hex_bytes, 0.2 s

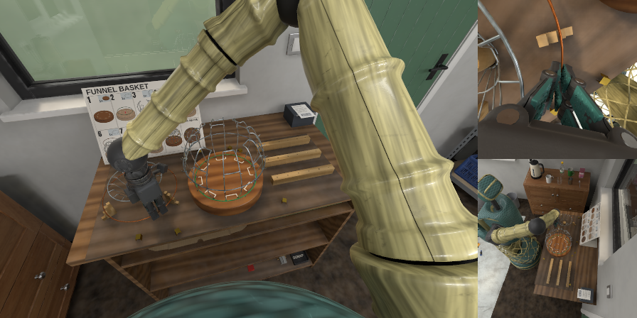R -255 562 343, 4 100 -5, 70 -7 -71, 4. Base. Head -9 44. Camera 1459, 0 70 71, 100 0 0

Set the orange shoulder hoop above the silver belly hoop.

8017F877F76A7F9800FFE800800800800800
